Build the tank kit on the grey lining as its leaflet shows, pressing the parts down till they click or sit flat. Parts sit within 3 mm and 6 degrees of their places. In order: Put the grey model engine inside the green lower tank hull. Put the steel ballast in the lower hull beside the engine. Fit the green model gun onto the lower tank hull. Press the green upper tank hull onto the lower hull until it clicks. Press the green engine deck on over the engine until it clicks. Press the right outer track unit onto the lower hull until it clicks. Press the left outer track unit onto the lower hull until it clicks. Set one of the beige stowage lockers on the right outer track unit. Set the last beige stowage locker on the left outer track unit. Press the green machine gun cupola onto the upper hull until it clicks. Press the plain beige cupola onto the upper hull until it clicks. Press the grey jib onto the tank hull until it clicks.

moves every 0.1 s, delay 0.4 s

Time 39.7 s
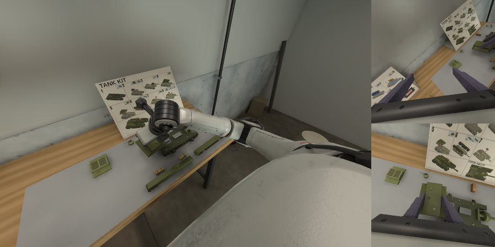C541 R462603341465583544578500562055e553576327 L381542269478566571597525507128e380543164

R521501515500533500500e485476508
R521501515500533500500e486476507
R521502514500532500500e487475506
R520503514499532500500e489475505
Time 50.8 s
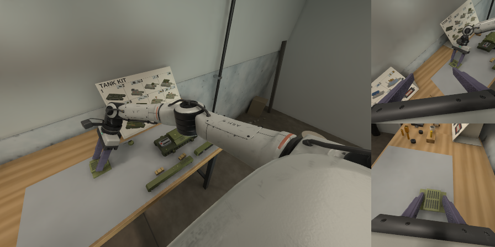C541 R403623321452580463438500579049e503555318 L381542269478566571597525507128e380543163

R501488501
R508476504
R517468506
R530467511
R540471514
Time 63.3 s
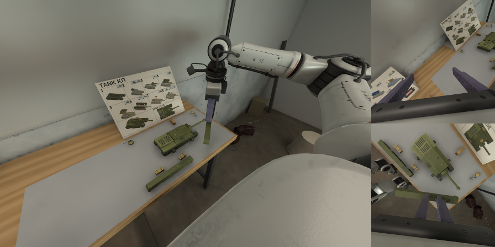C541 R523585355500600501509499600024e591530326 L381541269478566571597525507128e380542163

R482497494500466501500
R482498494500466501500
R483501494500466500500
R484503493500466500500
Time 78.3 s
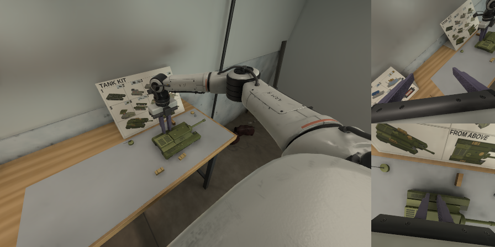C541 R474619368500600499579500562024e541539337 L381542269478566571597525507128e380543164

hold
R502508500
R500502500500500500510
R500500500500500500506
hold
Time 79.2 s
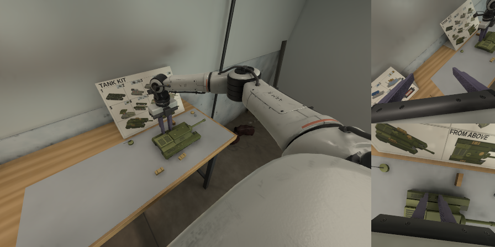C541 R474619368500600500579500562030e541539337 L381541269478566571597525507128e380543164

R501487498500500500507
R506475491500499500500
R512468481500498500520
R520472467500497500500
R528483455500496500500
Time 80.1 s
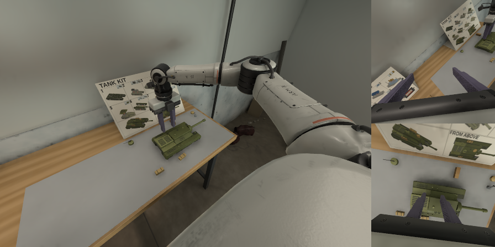C541 R481606357500600501576500565050e556532337 L381542269478566571597525507128e380543164

R514520477
R506514490499499499500
R501508497
hold
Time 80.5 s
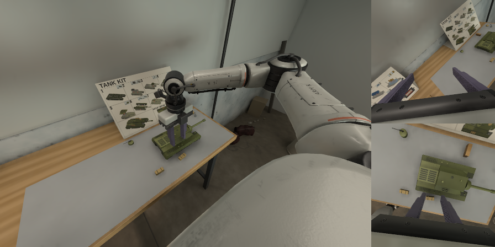C541 R493609336499600501572500569050e570533335 L381542269478566571597525507128e380543164

hold
hold
hold
hold
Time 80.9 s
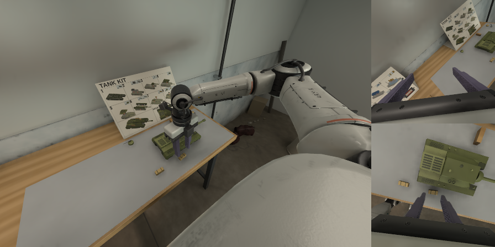C541 R496614332500600500571500570050e570534335 L381542269478567571597525507128e380543164

hold
R500503500
R500507500
R500514500
R500519499
R500521499
R500520500
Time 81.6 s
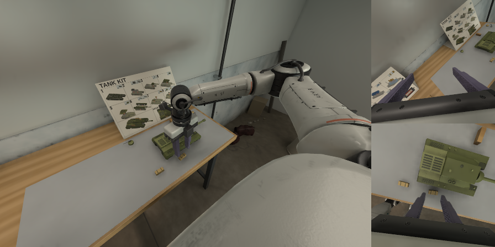C541 R496615332500600500571500570050e570535335 L381542269478566571597525507128e380543164

R500515501
R500509500
R500504500
hold
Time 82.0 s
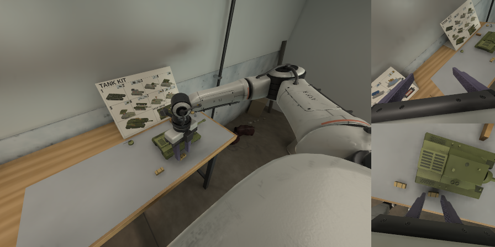C541 R496623332500600500571500570050e569539335 L381542269478566571597525507128e380543164

hold
R500500500500500500484
hold
hold
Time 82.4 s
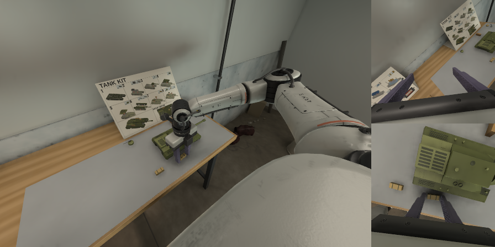C541 R496627332500600500571500570050e568540335 L381542269478566571597525507128e380543164

hold
hold
hold
R500495500e500495500
R500488501e501490501
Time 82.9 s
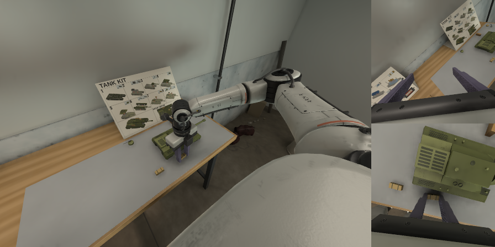C541 R496627332500600500571500570037e568540335 L381542269478566571597525507128e380543164

R499477505500502500500e502490500
R498470510500504500500e502489499
R495475520500506500500
R494488526500508500500
R495499521500506500500
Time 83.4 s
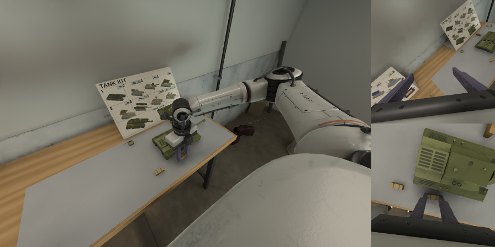C541 R496623332500600500571500570037e569537335 L381542269478566571597525507128e380543163

R498506512500503500500
hold
R500502501
hold
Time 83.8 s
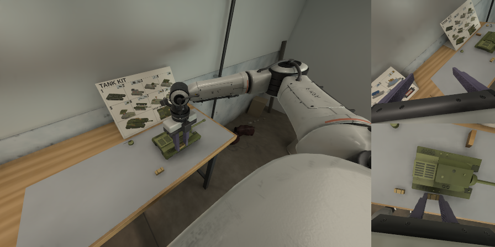C541 R494615341500600500578500563037e568535335 L381542269478566571597525507128e380543164

hold
hold
hold
hold
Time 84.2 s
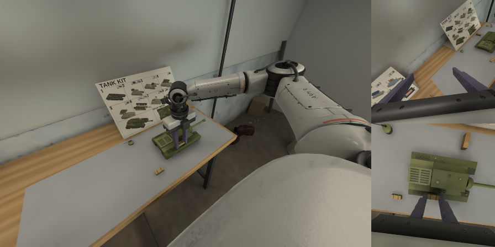C541 R494616343500600500579500562037e567535335 L381542269478566571597525507128e380543164

R500502500500501500500
R500504499
R500505499
R500505500
R501505500
R502507500
R502509500
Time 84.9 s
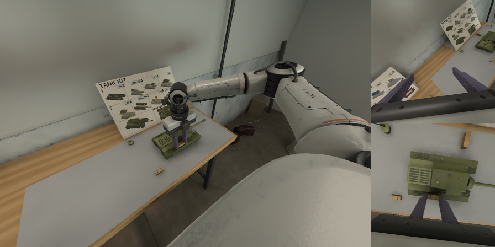C541 R494618343500600500579500561037e567536335 L381542269478566571597525507128e380543164

R502510500
hold
hold
hold
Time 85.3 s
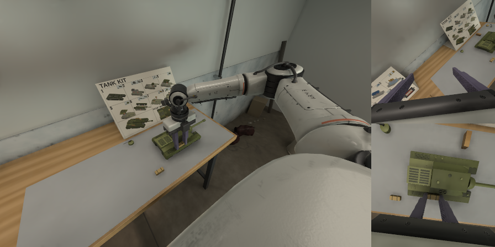C541 R494618343500600501579500561037e567536336 L381542269478566571597525507128e380543164

R502509500
R502510500
R503512500
R503513500
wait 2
R501506500
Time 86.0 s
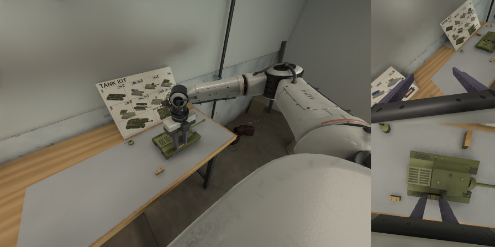C541 R494619343499600501579500561038e567537336 L381542269478566571597525507128e380543164

R500501500500500500510
R500500500500500500506
hold
hold
hold
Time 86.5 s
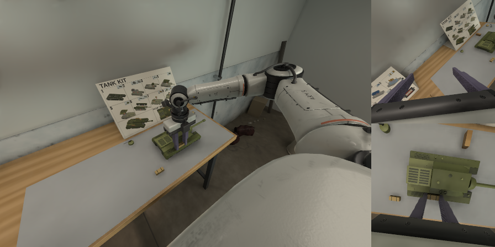C541 R494619343499600501579500561037e568537336 L381542269478566571597525507128e380543164

hold
hold
hold
R500495500
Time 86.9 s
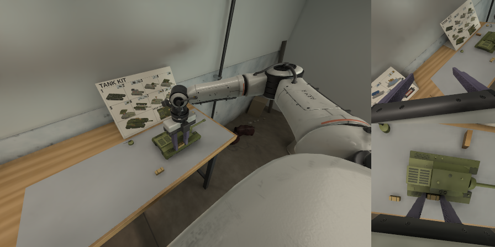C541 R494619343499600501579500561043e567537335 L381542269478566571597525507128e380543164

R500489499
R497478494502500502500
R493471488505500504506
R486474479509501506500
R481481471512501509500e499490500
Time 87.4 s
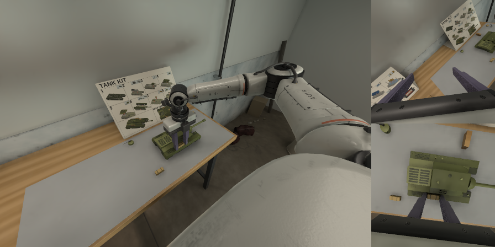C541 R494617343499600501579500561043e568536335 L381542269478566571597525507128e380543164

R478490467514500510500e492492501 Le501500500
R478497466514500511500
R478503466514500511500
R477507468513501510500
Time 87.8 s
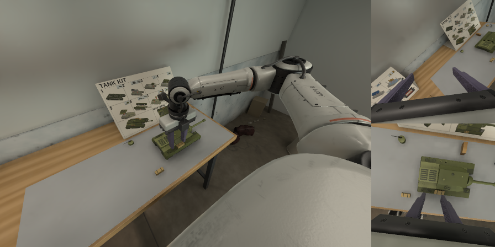C542 R488607334490599514580500560049e569532335 L381542269478567571597525507128e380543163

R479513472512501509500
R481516478510500509500
R488514487506500506500e475514499
R494511496e487506499
